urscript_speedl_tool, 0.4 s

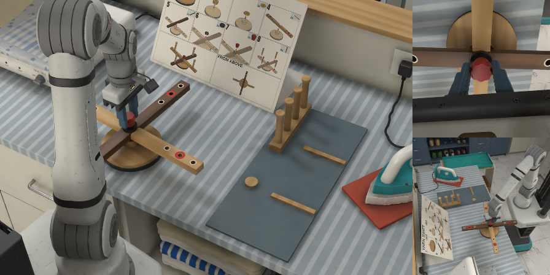R -215 1146 1234, 0 100 1, -52 1 -86, 33. Camera 1261, -1 70 71, 100 2 0

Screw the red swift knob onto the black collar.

speedl(in_tool([0.000, 0.001, 0.000, 0.01, 0.02, 1.57]), a=5)
rq_move(255)
